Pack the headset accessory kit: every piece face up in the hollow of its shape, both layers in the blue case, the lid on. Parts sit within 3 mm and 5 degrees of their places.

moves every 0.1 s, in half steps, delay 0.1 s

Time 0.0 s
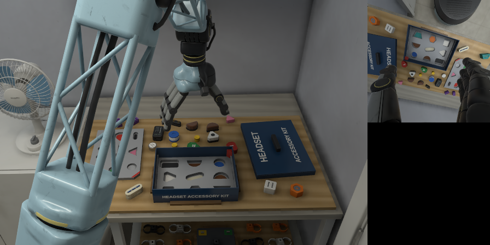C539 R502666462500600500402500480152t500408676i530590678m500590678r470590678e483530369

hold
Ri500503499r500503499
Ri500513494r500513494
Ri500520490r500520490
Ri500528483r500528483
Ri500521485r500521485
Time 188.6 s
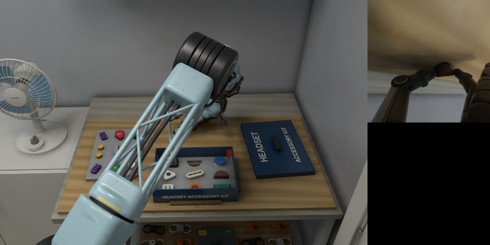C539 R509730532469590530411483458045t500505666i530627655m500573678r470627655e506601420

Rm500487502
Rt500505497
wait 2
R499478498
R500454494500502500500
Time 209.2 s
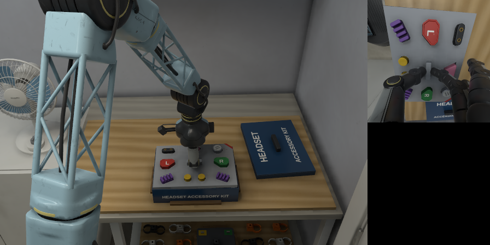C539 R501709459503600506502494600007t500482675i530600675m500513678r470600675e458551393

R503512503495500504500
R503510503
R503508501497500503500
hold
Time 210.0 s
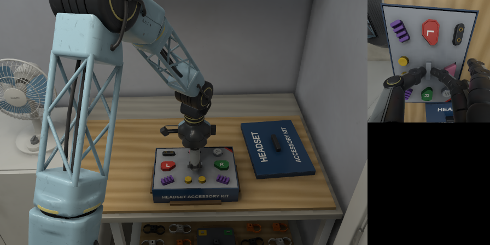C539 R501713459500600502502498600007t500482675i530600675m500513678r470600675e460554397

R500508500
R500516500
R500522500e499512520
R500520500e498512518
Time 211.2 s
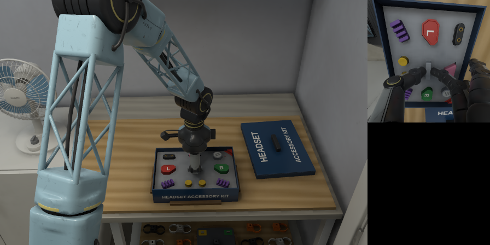C539 R501717460500600503501497600007t500482675i530602673m500513678r470602673e460556400

Rt500499500i500499500m500501500r500499500
Ri500499500r500500501
Ri500499501r500499501
Rt500499500i500498501m500500499r500499501
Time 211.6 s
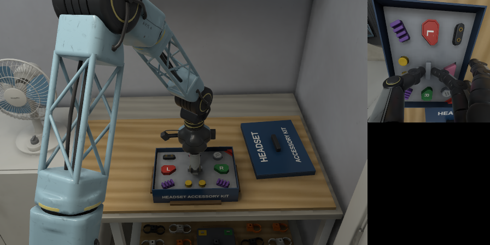C539 R501717460500600503501497600011t500480675i530603672m500515678r470604673e460556400

Rt500497500m500502500
R499502498t500496500i500499501m500504500r500492504
Rt500497499i500498501m500503500r500500499
Rt500499500i500499501r500501498
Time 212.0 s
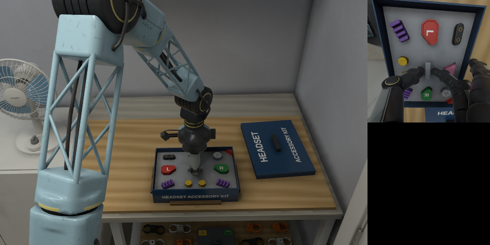C539 R501717460501600503501497600016t500478676i530602673m500517678r470602674e460556400

Rt500501500r500502498
Rt500502500i500501500r500502497
Rt500502500
Rr500496500
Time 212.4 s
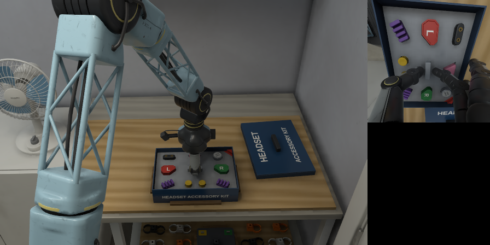C539 R501717460501600503501497600017t500478675i530603673m500518678r470603673e460556400

Ri500499500r500500498
R500496500i500501499m500501500r500504497
R504478500500498500500t500496500i500505497m500505500r500508494
R515458507500490500500i500514490m500505500r500512492
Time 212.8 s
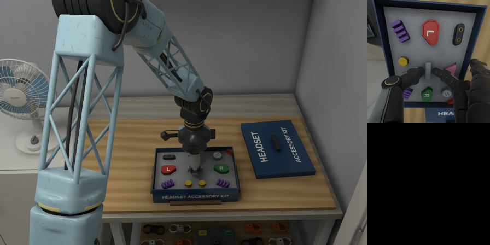C539 R501717460500600502501498600017t500478675i530604672m500519678r470605670e460556401

R547458523500470500500i500514490m500504500r500516490
R580470538498450501500i500512490r500513492
R606486550498436501500i500509493
R616492553500430500500i500506495m500501500r500503497
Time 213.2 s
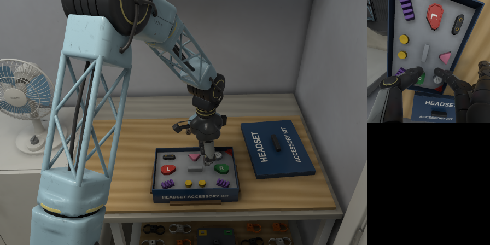C539 R513709465500600501476499597025t500475675i530619661m500523678r470622659e465555398

R616498553500426500500i500504497r500502498
R617504555500426500500
R616508555499426498500
R616508555501426497500
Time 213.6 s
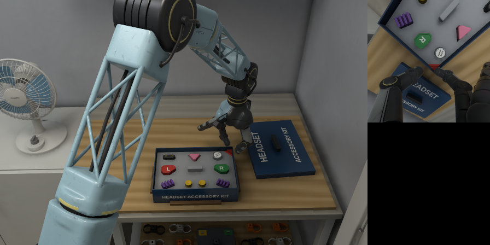C539 R537709476499600500430499571026t500475675i530625657m500524678r470624657e483565403

R615508555502428499500
R616508553502428499500
R611510551503432497500
R598508547503438497500
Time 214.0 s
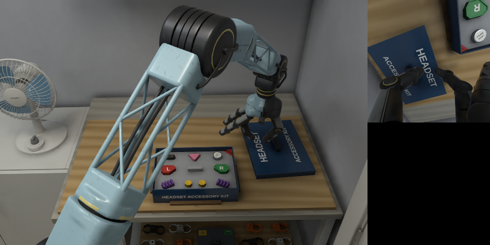C539 R561711487499600499403499525026t500475675i530625657m500524678r470624657e502580407

R575506536501452497500
R551504523501468497500
R524502512501484497500
hold
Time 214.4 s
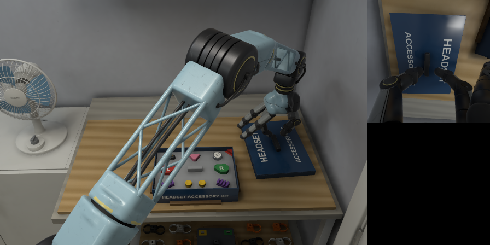C539 R576712494500600499400500495026t500475675i530625657m500524678r470624657e513594409

R498500501502500499500
hold
R499504498
R498526501
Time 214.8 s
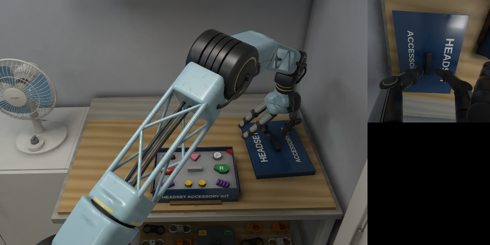C539 R576712494500600500400500494026t500475675i530625657m500524678r470624657e514594409

R498548501
R500554500
R500542500
R500524500
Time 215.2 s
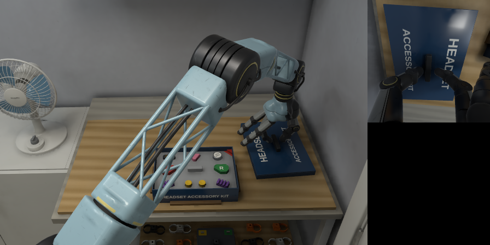C539 R576721494500600500400500494026t500475675i530625657m500524678r470624657e515598410

hold
hold
hold
Rt500502500m500497500
Rt500504500m500496500
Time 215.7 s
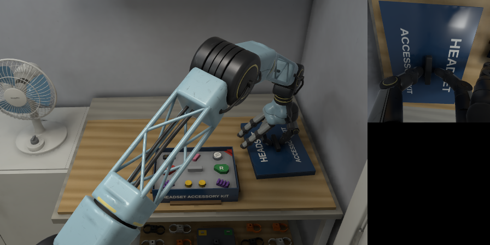C539 R576723494500600500400500494026t500475675i530625657m500524678r470624657e516599411

Rm500496500
Rt500504500m500496500
Rt500504500m500496500
Rm500496500
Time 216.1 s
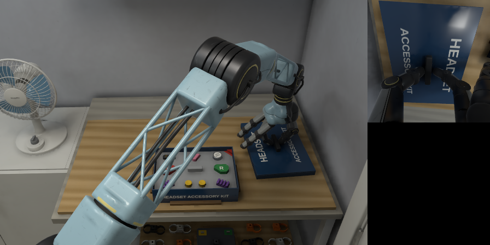C539 R576723494500600500400500494018t500478675i530625657m500520678r470624657e516599411

Rt500499500m500496500
Rm500496500
Rt500503499m500495498r500500501
Rt500511496i500497503m500484493r500496504
Rt500518493i500493506m500475487r500493506
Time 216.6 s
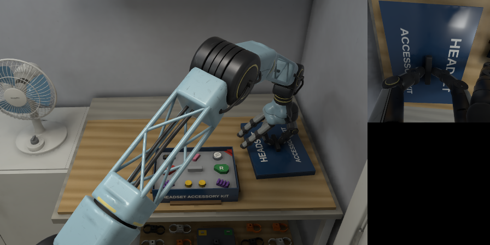C539 R576723494500600500400500494014t500479675i530625657m500516678r470625657e516599411

Rt500519492i500491508m500473486r500493506
Ri500492506m500473486r500492506
Ri500492506r500492506
Ri500493505r500492506
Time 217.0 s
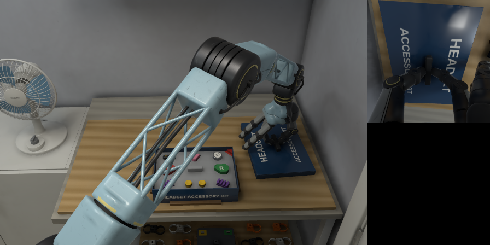C539 R576723494500600500400500494010t500481675i530616665m500514677r470617663e516600411

Rr500492505
Rr500492505
R499486498i500501499r500493504
R499464498r500493504
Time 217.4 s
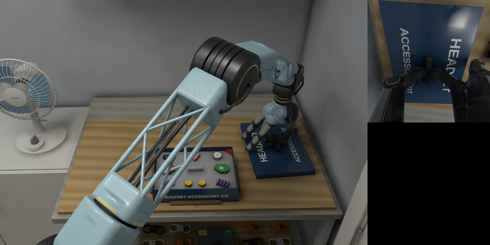C539 R576723494500600500400500494010t500481675i530606671m500514677r470607670e516600411

R495438498500502500500
R488418496500506500500r500495502
R467420487500520500500
R438438470500538500500r500496501
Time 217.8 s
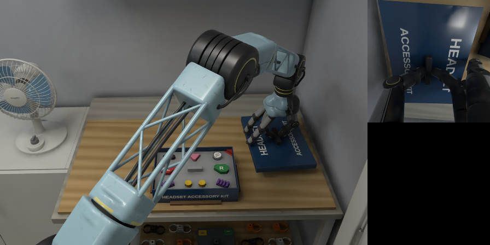C539 R575712494501600500400501496010t500481675i530603674m500514677r470600674e513593408

R417460461498552501500m500473487r500496501
R409470457498556501500e425422483
R407478456499558503500e423428484
R404482455499560503500
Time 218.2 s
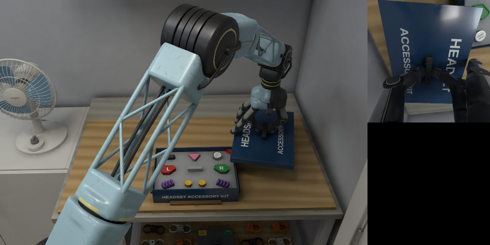C539 R560702487501600500404501528010t500481675i530603674m500514677r470594676e501577404

R402488455498560501500
R402496455498560501500
R404500455498560501500
R406502454499562503500
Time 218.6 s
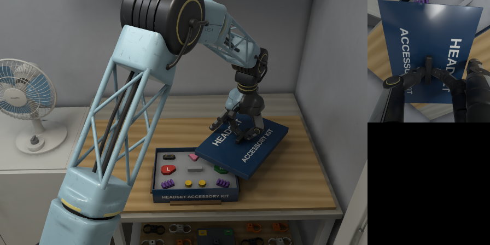C539 R540700477501600500425500566010t500481675i530603674m500514677r470594676e485564400

R405502457499560503500
R402504455498560501500
R404502455498560501500
R407502456498558501500
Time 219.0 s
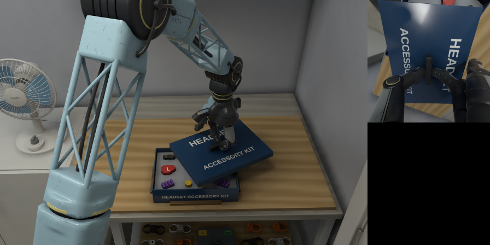C539 R520701468500600500461500592010t500481675i530603674m500514677r470594676e471555396

R420502462500550500500
R438502470500538500500
R461502481498524501500
R485500493
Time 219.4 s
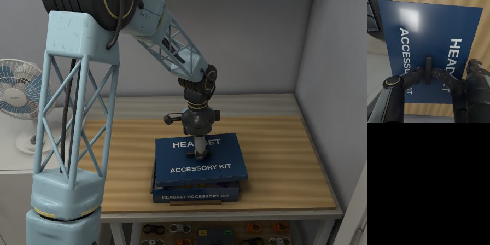C539 R503702460501600501496499600010t500481675i530603674m500514677r470594676e459550391

R496500500499502503500
hold
hold
R500516500502500499500
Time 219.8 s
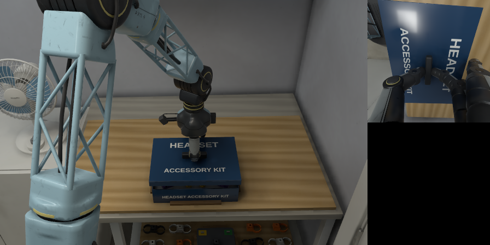C539 R501702459500600500501500600010t500481675i530603674m500514677r470594676e458549391

R500532500
R500536500502500499500
R500526500
R501524497
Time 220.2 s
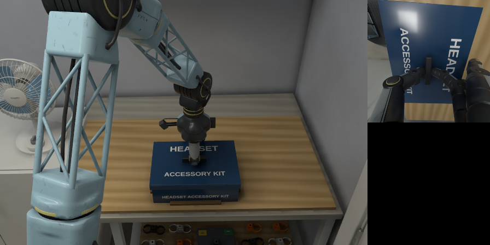C539 R501707460500600501501499600010t500481675i530603674m500514677r470594676e459551394

R502524499
R500516500
hold
hold
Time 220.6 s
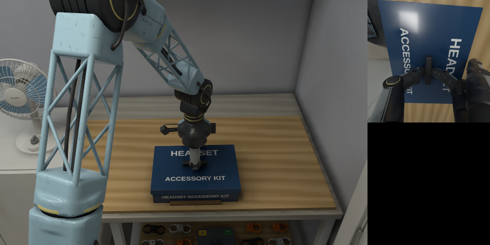C539 R501712460500600501501499600010t500481675i530603674m500514677r470594676e460553396

R500500500t500509497i500503498m500486495
Rt500501500i500501500m500499500
R500500500t500499500m500501500
hold
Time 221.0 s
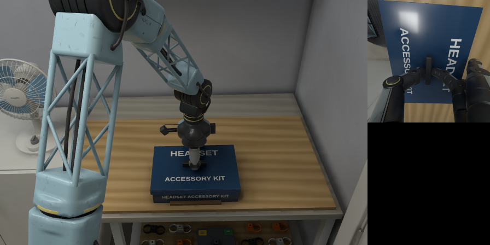C539 R501711459501600501501499600011t500481675i530602674m500515678r470594676e460553396

Rt500499499i500501500m500500499
Rt500499500m500501500r500502499
Rt500497500i500502499m500503500r500504498
Rt500497500m500504500
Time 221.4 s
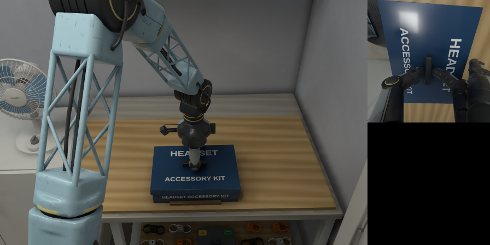C539 R501712459501600501501499600015t500479675i530604673m500517677r470594676e460553396

Rm500502500
Ri500509494m500502500r500513493
Ri500512492m500502500r500518490
Rt500500501i500509494r500520487
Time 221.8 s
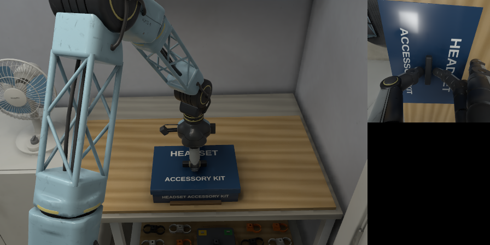C539 R501712459501600501501499600020t500476675i530607671m500520677r470600673e460553396

Ri500511491r500514490
Rt500500501i500509492
Ri500508493r500504497
Rr500503498
